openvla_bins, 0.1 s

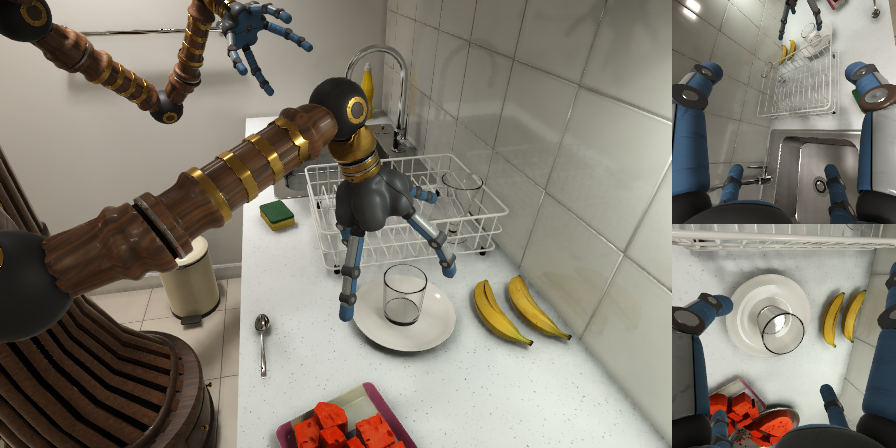R 105 57 693, 36 75 55, 74 13 -66, 174, tips 0 -96 179, 146 0 158, 0 97 179, -146 0 158. L -152 -425 1012, 68 72 -17, -67 50 -56, 195, tips 0 110 179, 110 0 179, 0 -110 179, -110 0 179. Camera 593, -1 -83 -56

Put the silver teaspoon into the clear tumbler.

118 132 126 126 120 127 208 128 129 128 128 128 128 128 125 128 128 128 128 128 128 128 128 128 128 255 128 128 128 128 128 128 128 128 128 128 128 128
